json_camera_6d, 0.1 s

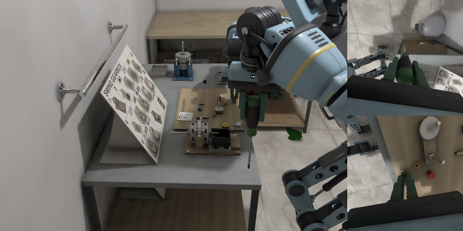R 252 -83 1455, 3 86 51, -100 -2 10, 8. L 183 -2 816, 5 86 50, -96 -10 26, 33. Base. Camera 721, -3 -86 -51
{"right": {"position": [0.252, -0.083, 1.455], "rotation": [-0.092, 0.508, -0.856, -0.995, -0.019, 0.096], "gripper": 0.008}, "left": {"position": [0.183, -0.002, 0.816], "rotation": [-0.278, 0.496, -0.823, -0.959, -0.102, 0.263], "gripper": 0.033}, "base": [0.000, 0.000, 0.000]}

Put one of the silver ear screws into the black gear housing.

{"right": {"position": [0.250, -0.116, 1.434], "rotation": [-0.092, 0.507, -0.857, -0.995, -0.019, 0.096], "gripper": 0.000}, "left": {"position": [0.183, -0.003, 0.816], "rotation": [-0.278, 0.496, -0.823, -0.959, -0.102, 0.263], "gripper": 0.000}, "base": [0.000, 0.000, 0.000]}
